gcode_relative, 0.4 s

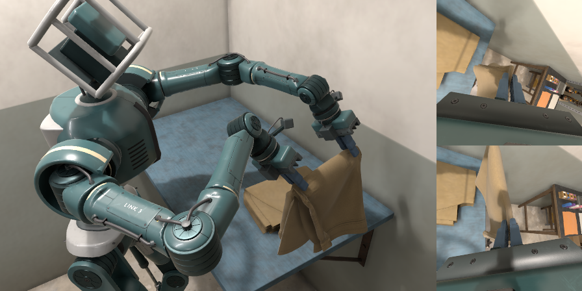R 532 -95 335, 65 0 -76, 60 -61 51, 6. L 682 47 334, 55 -12 -83, 61 -62 50, 6. Base. Camera 419 -789 917, -10 83 -56, 100 8 -5

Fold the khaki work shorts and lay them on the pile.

T1 G91 G1 X31.9 Y12.6 Z-6.9 A-7.1 B-6.8 C-3.9 S0.0
T2 G91 G1 X43.7 Y-0.8 Z-7.1 A-6.5 B-6.7 C-4.6 S0.1
